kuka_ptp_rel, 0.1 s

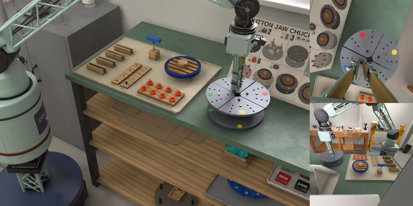R joints 2 50 66 0 64 -159, 996 -42 122, 0 0 -100, -39 -92 0, 16. Torso joints 57. Base. Camera 778 -1314 1025, -7 78 -62, 100 6 -4

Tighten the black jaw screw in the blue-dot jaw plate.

PTP_REL {A1 0.00, A2 0.02, A3 0.00, A4 -0.02, A5 0.00, A6 -0.59}
